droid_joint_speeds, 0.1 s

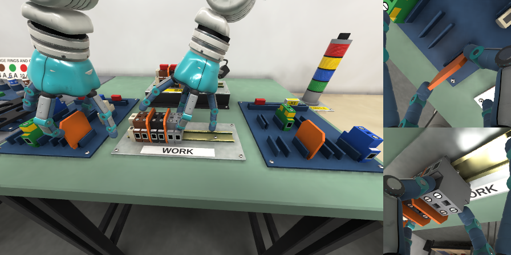R joints 97 23 -97 88 -72 46 65, 409 68 49, -7 36 -93, -98 -19 1, 39, tips 0 -26 122, 76 0 122, 0 27 123, -76 0 122. L joints 98 55 -107 123 -92 81 88, 358 267 58, -3 37 -93, 100 6 -1, 51, tips 0 31 122, 75 0 122, 0 -33 122, -75 0 122. Torso joints 453. Base. Head 7 36. Camera 164 11 206, 80 10 -59, 13 -99 0

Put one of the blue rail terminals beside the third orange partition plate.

[0.09, 0.17, 0.08, 0.13, 0.08, 0.10, -0.02, 0.65, 0.000, 0.000, 0.000, 0.000, 0.000, 0.000, 0.000, 0.000, 0.000, 0.000, 0.000, 0.000, 0.01, 0.00, 0.01, 0.00, 0.02, 0.01, 0.00, 0.72, 0.000, 0.000, 0.000, 0.000, 0.000, 0.000, 0.000, 0.000, 0.000, 0.000, 0.000, 0.000, 0.000, 0.000, 0.000, 0.00, 0.00, 0.00]
